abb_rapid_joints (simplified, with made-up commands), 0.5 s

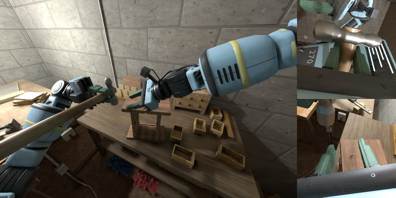R joints 160 19 -136 106 41 9 -121, 539 41 1088, 31 79 -52, 93 -14 34, 46. L joints 78 25 -23 85 138 -88 -144, 487 110 1155, -42 -90 12, 7 10 99, 25. Torso joints 408. Base. Head -4 35. Camera 201 -6 1331, 82 -6 -57, -7 -100 0
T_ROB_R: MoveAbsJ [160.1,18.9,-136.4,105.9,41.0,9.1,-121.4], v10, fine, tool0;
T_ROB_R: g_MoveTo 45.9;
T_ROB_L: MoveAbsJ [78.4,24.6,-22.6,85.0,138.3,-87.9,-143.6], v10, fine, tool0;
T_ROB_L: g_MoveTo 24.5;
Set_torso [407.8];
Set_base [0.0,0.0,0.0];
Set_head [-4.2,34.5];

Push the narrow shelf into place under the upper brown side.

T_ROB_R: MoveAbsJ [155.3,20.6,-134.4,105.7,39.4,6.7,-123.2], v50, fine, tool0;
T_ROB_R: g_MoveTo 42.9;
T_ROB_L: MoveAbsJ [78.4,24.7,-22.6,85.1,138.4,-87.8,-143.5], v10, fine, tool0;
T_ROB_L: g_MoveTo 0.0;
Set_base [-0.1,0.0,0.0];
Set_head [-4.1,34.5];
